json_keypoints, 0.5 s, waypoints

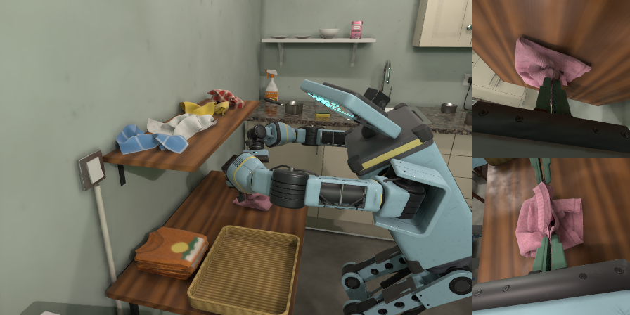R 577 -111 882, -11 64 -76, 99 7 -8, 4. L 576 23 880, -10 -64 -76, 99 -6 -8, 5. Base. Camera 321 1162 1491, 24 -90 -37, -97 -26 -1
{"right": {"points": [589.4, -188.4, 972.9, 564.4, -112.2, 882.8, 588.6, -110.6, 880.8]}, "left": {"points": [587.9, 99.7, 970.9, 588.1, 22.0, 878.5, 563.4, 23.5, 880.6]}, "base": [0.0, 0.0, 0.000]}

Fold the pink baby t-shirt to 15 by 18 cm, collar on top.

{"right": {"points": [655.1, -173.3, 949.4, 609.4, -113.2, 855.4, 631.3, -109.7, 849.8]}, "left": {"points": [645.9, 79.7, 946.6, 623.8, 16.0, 846.7, 600.6, 19.6, 852.4]}}
